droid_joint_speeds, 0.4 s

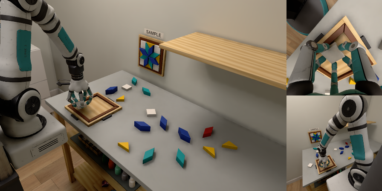R joints -26 12 134 0 34 33, 392 163 59, 0 -1 -100, 99 -10 0, 51, tips 0 -35 147, 31 -10 146, 19 27 146, -19 27 146, -32 -10 146. Torso joints 622. Base. Camera -114 -735 722, 64 56 -52, 68 -73 4

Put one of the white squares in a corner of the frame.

[-0.15, 0.11, -0.13, -0.01, 0.02, -0.03, 0.77, 0.000, 0.000, 0.000, 0.000, 0.000, 0.000, 0.000, 0.000, 0.000, 0.000, 0.000, 0.000, 0.000, 0.000, 0.000, 0.000, 0.000, 0.000, 0.000]
